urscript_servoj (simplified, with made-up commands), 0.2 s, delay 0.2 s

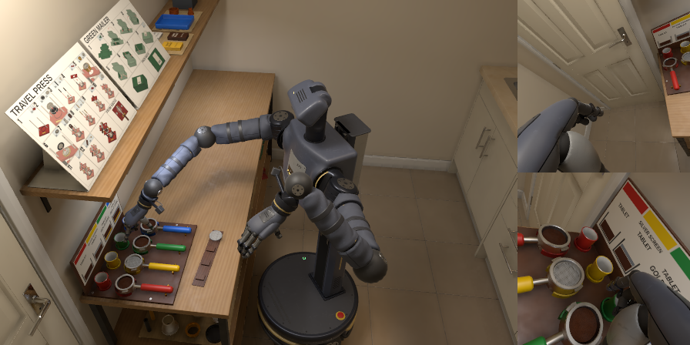R joints 80 26 -96 57 69 -43 32, 738 -179 97, 0 0 -100, 99 17 0, 72, tips 15 -12 123, 15 105 124, 6 43 75, -10 40 66, -22 39 60. L joints 109 74 -58 113 91 -106 39, 420 351 484, 0 0 -100, -100 0 0, 96, tips 15 12 123, 21 -106 124, 4 -106 125, -13 -107 122, -28 -104 102. Torso joints 698. Base. Camera 727 1073 1440, -29 -69 -66, -92 40 -1
right: servoj([1.3968, 0.4585, -1.6691, 0.9987, 1.2002, -0.7533, 0.5581])
right: rq_move(65)
right: set_thumb([0.015, -0.012, 0.123])
right: set_index([0.015, 0.105, 0.124])
right: set_middle([0.006, 0.043, 0.075])
right: set_ring([-0.010, 0.040, 0.066])
right: set_little([-0.022, 0.039, 0.060])
left: servoj([1.9098, 1.2857, -1.0162, 1.9794, 1.5959, -1.8429, 0.6738])
left: rq_move(0)
left: set_thumb([0.015, 0.012, 0.123])
left: set_index([0.021, -0.106, 0.124])
left: set_middle([0.004, -0.106, 0.125])
left: set_ring([-0.013, -0.107, 0.122])
left: set_little([-0.028, -0.104, 0.102])
set_torso([0.698])
set_base([0.000, 0.000, 0.0000])

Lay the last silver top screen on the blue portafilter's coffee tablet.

right: servoj([1.4322, 0.5534, -1.7336, 1.2401, 1.0866, -0.7810, 0.7670])
right: rq_move(130)
right: set_thumb([0.015, 0.005, 0.121])
right: set_index([0.015, 0.087, 0.120])
right: set_little([-0.021, 0.039, 0.060])
left: servoj([1.9144, 1.2817, -1.0144, 1.9751, 1.5971, -1.8487, 0.6735])
set_torso([0.696])
set_base([0.000, 0.000, -0.0003])
